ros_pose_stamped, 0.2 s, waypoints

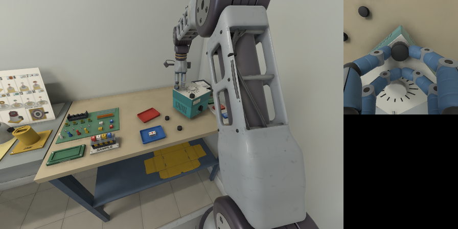R 952 -107 170, 0 0 -100, 95 -31 0, 22, tips 19 -20 146, 18 18 146, -18 7 142, -18 -5 142. Base. Head -19 39. Camera 321 162 503, 74 -26 -63, -33 -94 0
pose: {position: {x: 0.9521, y: -0.1074, z: 0.1701}, orientation: {x: -0.809, y: -0.588, z: -0.001, w: 0.001}}
gripper: {position: 0.0219}
thumb: {thumb_x: 0.0190, thumb_y: -0.0197, thumb_z: 0.1463}
index: {index_x: 0.0184, index_y: 0.0183, index_z: 0.1462}
middle: {middle_x: -0.0184, middle_y: 0.0067, middle_z: 0.1422}
ring: {ring_x: -0.0184, ring_y: -0.0047, ring_z: 0.1417}
base: {forward: 0.0000, left: 0.0000, turn_left: 0.000}
head: {pan: -0.334, tilt: 0.677}

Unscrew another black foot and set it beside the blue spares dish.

pose: {position: {x: 0.9606, y: -0.1082, z: 0.1700}, orientation: {x: -0.636, y: -0.772, z: -0.001, w: 0.001}}
gripper: {position: 0.0069}
thumb: {thumb_x: 0.0184, thumb_y: -0.0014, thumb_z: 0.1392}
index: {index_x: 0.0184, index_y: -0.0059, index_z: 0.1361}
middle: {middle_x: -0.0184, middle_y: -0.0050, middle_z: 0.1366}
ring: {ring_x: -0.0184, ring_y: 0.0063, ring_z: 0.1358}
